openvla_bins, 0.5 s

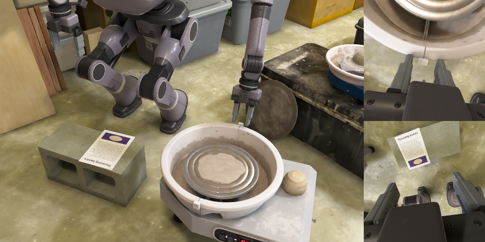R -382 -244 1245, 0 79 61, -88 -29 37, 94. L 215 -3 1339, -13 92 36, -90 -26 34, 39. Camera 1216, 0 -79 -61

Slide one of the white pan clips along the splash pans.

128 128 128 128 128 128 255 128 128 128 128 128 128 1
